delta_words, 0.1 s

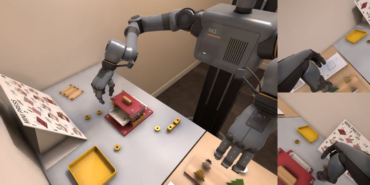R -168 525 542, -2 100 0, -64 -1 -76, 24, tips 17 19 123, 26 74 125, 6 44 75, -13 40 67. L 225 410 218, -1 100 1, 71 0 71, 58, tips 17 -10 124, 27 -84 125, 6 -84 124, -16 -85 121. Base. Camera 666, -2 68 73, 100 3 0

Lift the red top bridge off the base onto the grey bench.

R right 36 up 13 away 4 cw 9 tipright 1 open 1t500500500i500500500m500500499r500500500 L right 0 open 1t500500500i500500500m500501500r500500500 B500500500
